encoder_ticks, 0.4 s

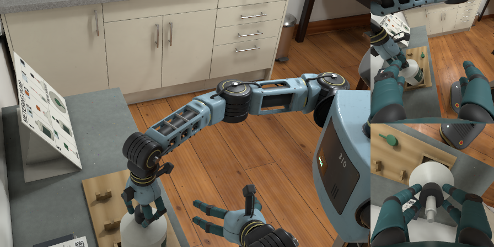R joints 90 -3 -86 44 -93 93 96, 571 14 232, 0 0 -100, -66 75 0, 38, tips 19 -27 131, 19 27 131, -19 27 131, -19 -27 132. L joints 22 38 0 136 -88 88 -115, 384 104 362, 22 -81 -54, -98 -18 -12, 112, tips 19 66 131, 19 -66 131, -19 -66 131, -19 66 131. Torso joints 790. Base. Camera 535 653 1092, -6 -75 -66, -100 3 6
3071,2010,1075,2552,985,3105,3143,38,19,-27,131,19,27,131,-19,27,131,-19,-27,132,2302,2486,2045,3597,1046,3047,735,112,19,66,131,19,-66,131,-19,-66,131,-19,66,131,790,0,0,2048

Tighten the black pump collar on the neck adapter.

3075,2008,1067,2548,994,3104,2496,39,18,-27,131,19,27,131,-19,28,132,-19,-27,131,2302,2486,2045,3597,1046,3048,736,112,19,66,131,19,-66,131,-19,-66,131,-19,66,131,790,0,0,2048
